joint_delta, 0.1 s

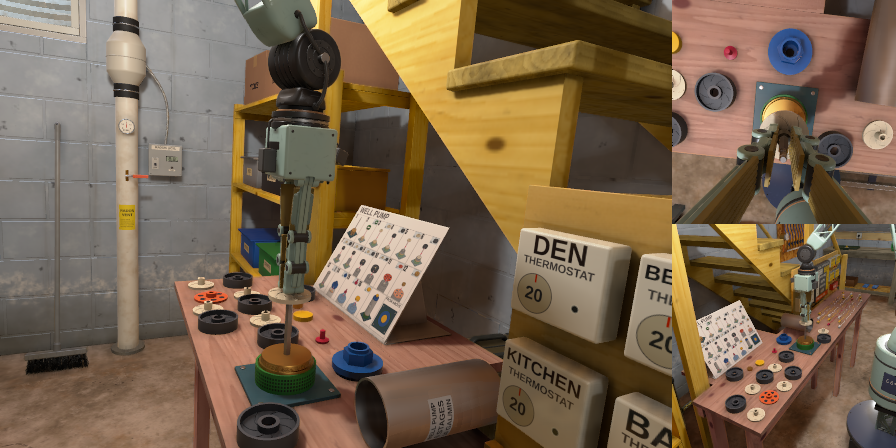R joints 74 14 127 1 39 15, 176 -506 189, 1 0 -100, -100 0 -1, 16. Torso joints 14. Camera -472 -287 386, 90 -41 -15, -40 -91 7

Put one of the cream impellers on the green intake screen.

R498540531495428505493
